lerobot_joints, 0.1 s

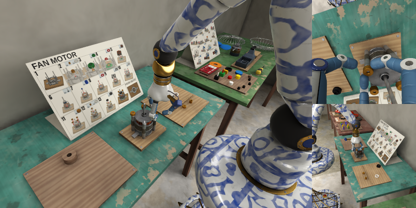R joints -40 23 -30 122 18 38 -57, 425 95 97, 0 0 -100, 57 82 0, 28, tips 0 -22 133, 19 11 132, -20 12 133. Torso joints 511. Base. Camera 65 449 542, 58 -54 -62, -63 -77 8
{"j1.pos": -40.4, "j2.pos": 23.5, "j3.pos": -29.8, "j4.pos": 122.3, "j5.pos": 18.4, "j6.pos": 38.5, "j7.pos": -57.5, "grip.pos": 20, "thumb_x.pos": 0.0, "thumb_y.pos": -21.6, "thumb_z.pos": 132.5, "index_x.pos": 18.7, "index_y.pos": 10.8, "index_z.pos": 132.5, "middle_x.pos": -20.2, "middle_y.pos": 12.1, "middle_z.pos": 133.2, "t1.pos": 511.0, "forward.pos": 0.0, "left.pos": 0.0, "turn_left.pos": 0.0}

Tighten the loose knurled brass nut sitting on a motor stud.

{"j1.pos": -42.2, "j2.pos": 20.9, "j3.pos": -30.2, "j4.pos": 126.4, "j5.pos": 17.3, "j6.pos": 36.6, "j7.pos": -55.9, "grip.pos": 20, "thumb_x.pos": 0.0, "thumb_y.pos": -21.5, "thumb_z.pos": 132.5, "index_x.pos": 18.9, "index_y.pos": 10.9, "index_z.pos": 132.6, "middle_x.pos": -18.6, "middle_y.pos": 10.8, "middle_z.pos": 131.8, "t1.pos": 511.0, "forward.pos": 0.0, "left.pos": -0.1, "turn_left.pos": 0.0}
